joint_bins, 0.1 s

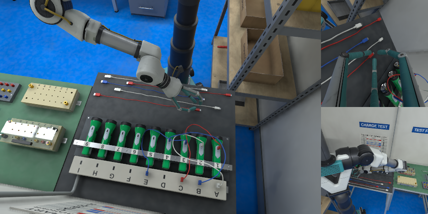R joints -2 61 -51 122 36 -24 57, 399 -139 845, 39 60 -70, 92 -17 36, 22, tips 0 -17 199, 15 8 200, -15 9 200. Torso joints 518. Base. Camera 668 -429 1594, -39 17 -91, 40 92 0

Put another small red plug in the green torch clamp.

128 128 128 128 128 128 128 31 128 128 128 128 128 128 128 128 128 128 128 128 128
